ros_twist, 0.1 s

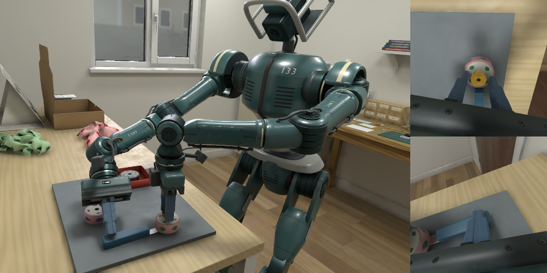R 683 -30 849, 33 72 -61, 91 -42 1, 0. L 552 10 863, 1 -1 -100, 49 87 0, 37. Base. Camera 1001 489 1272, -73 -61 -31, -66 75 8

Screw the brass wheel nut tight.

right_twist: {linear: {x: 0.000, y: 0.000, z: 0.000}, angular: {x: 0.00, y: 0.00, z: 0.00}}
right_gripper: {position: 0.001}
left_twist: {linear: {x: -0.002, y: -0.004, z: 0.000}, angular: {x: 0.00, y: -0.01, z: 1.87}}
left_gripper: {position: 0.037}
cmd_vel: {linear: {x: 0.000, y: 0.000}, angular: {z: 0.00}}
